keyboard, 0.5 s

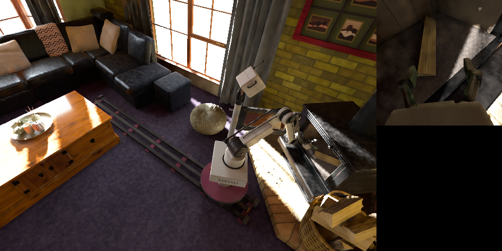R 1249 1535 1150, 74 53 -40, -48 0 -88, 106. Base. Camera 1602, 1 71 70, 100 -1 0

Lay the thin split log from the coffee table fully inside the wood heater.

> a97 r23 q3 j1
